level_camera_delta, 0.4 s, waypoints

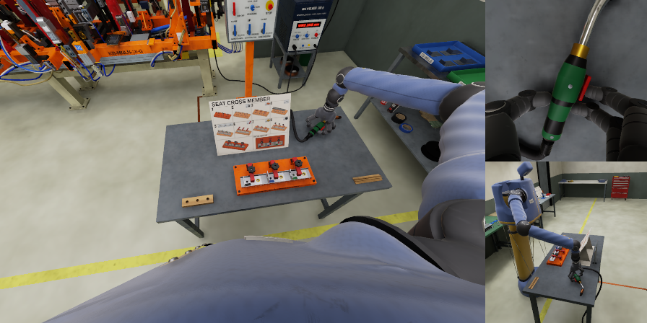R 464 835 747, 1 100 2, 86 1 -51, 39, tips 0 -34 159, 15 38 162, -15 17 161. Base. Head -8 58. Camera 843, 0 85 52, 100 0 0

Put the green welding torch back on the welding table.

R500501500500500500520t500490509i500513517m500523508 B500500500
